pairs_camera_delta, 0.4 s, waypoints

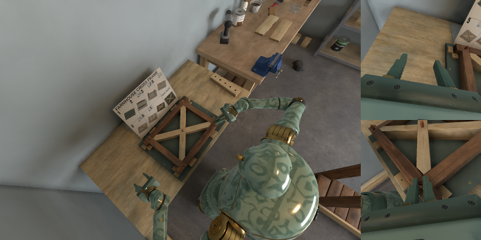R 243 13 1099, -73 54 42, -37 -82 43, 11. L -217 328 873, -62 -18 77, 61 -72 32, 60. Base. Camera 1912, -5 -45 -89

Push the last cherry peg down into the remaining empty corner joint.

R: position x=+1 y=+1 z=+3 rotation rx=-0.1 ry=+0.4 rz=-0.2 grip=+20 | L: position x=+0 y=+0 z=+1 | base forward=+0 left=+0 turn_left=+0.0
